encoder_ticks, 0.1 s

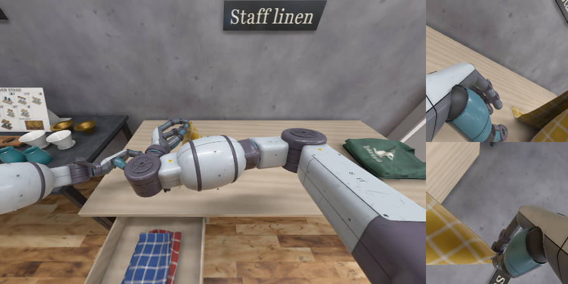R joints 97 11 -93 118 -18 -112 -3, 660 107 1146, 75 -66 1, 66 75 -1, 0, tips 18 57 151, 31 65 156, 3 61 155. L joints 101 74 -115 93 18 35 129, 662 340 927, -7 -94 -35, -100 7 1, 30, tips 21 -33 153, 30 -83 154, 6 -84 154. Torso joints 484. Base. Head 0 40. Camera 199 0 1457, 77 0 -64, 0 -100 0
3149,2171,991,3393,1847,779,2011,0,18,57,151,31,65,156,3,61,155,3202,2890,739,3108,2250,2452,3515,30,21,-33,153,30,-83,154,6,-84,154,484,0,0,2048,2048,2504

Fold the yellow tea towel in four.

3144,2146,1009,3347,1855,761,2009,0,27,89,134,27,34,141,8,47,147,3169,2912,762,3130,2302,2434,3472,30,21,-33,153,30,-83,154,6,-84,154,484,0,0,2048,2049,2504
